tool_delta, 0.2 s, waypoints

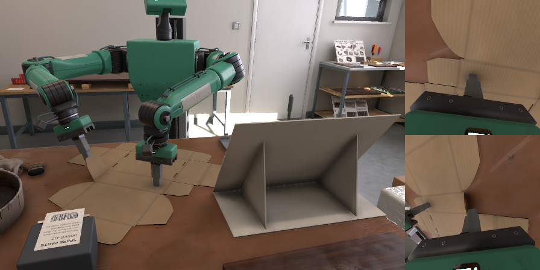R -351 405 827, 37 92 -11, -89 38 26, 0. L -125 451 760, -1 100 0, -96 -1 28, 0. Base. Camera 1246, 1 37 93, 100 -2 0

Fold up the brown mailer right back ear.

R501476517499500500500 L500500508500500500501
